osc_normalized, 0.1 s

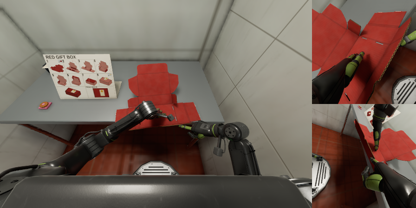R 294 -219 827, -2 -4 -100, 62 78 -4, 0, tips 33 80 84, 25 145 95, 5 40 64, -10 38 59, -21 38 54. L 377 5 815, -26 9 -96, -91 29 28, 32, tips 56 -104 74, 27 -142 98, 4 -159 95, -18 -144 98, -40 -124 84. Base. Head 0 54. Camera 92 -1 1406, 59 0 -80, 0 -100 0

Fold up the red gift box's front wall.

[0.050, -0.084, 0.012, -0.034, 0.038, -0.002, 1.00, 0.000, 0.000, 0.000, 0.021, -0.005, -0.001, 0.000, 0.000, 0.000, 0.000, 0.000, 0.000, 0.000, 0.000, 0.000, 0.000, 0.000, 0.000, 0.000, 0.000, 0.000, 0.66, 0.000, 0.000, 0.000, 0.000, 0.000, 0.000, 0.000, 0.013, 0.008, -0.001, -0.005, -0.007, 0.000, 0.000, 0.000, 0.000, 0.000, 0.000, 0.000, 0.000]
